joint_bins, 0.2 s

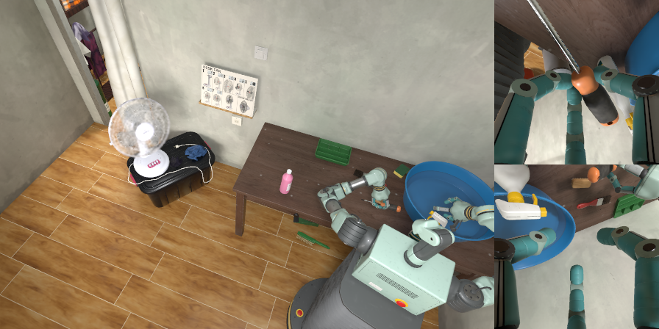R joints 92 45 -67 130 111 -98 54, 467 -100 418, 44 39 -81, 33 76 55, 54, tips 0 -35 146, 30 17 147, -30 18 146. L joints 45 30 -38 102 111 -116 -89, 496 109 186, 3 -48 -88, 100 4 1, 16, tips 0 29 146, 11 -6 144, -5 -6 146. Torso joints 393. Base. Camera -671 314 1614, 53 32 -79, 57 -82 4

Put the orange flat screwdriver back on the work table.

129 128 128 127 129 127 128 97 128 128 128 128 128 128 128 128 128 133 112 114 109 109 122 134 2 128 128 128 128 128 128 128 128 128 128 128 128 128
